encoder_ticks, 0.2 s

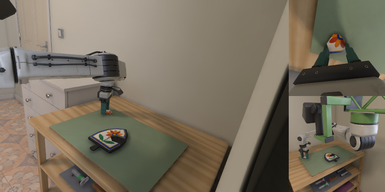R joints 19 90 -112 58 -78 72 98, 926 128 830, 0 0 -100, -87 -49 0, 52. Torso joints 362. Base. Camera 263 -511 1270, 82 47 -33, 54 -83 14
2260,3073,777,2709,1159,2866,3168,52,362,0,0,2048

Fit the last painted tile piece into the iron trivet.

2262,3076,778,2712,1159,2868,3169,47,362,0,0,2048
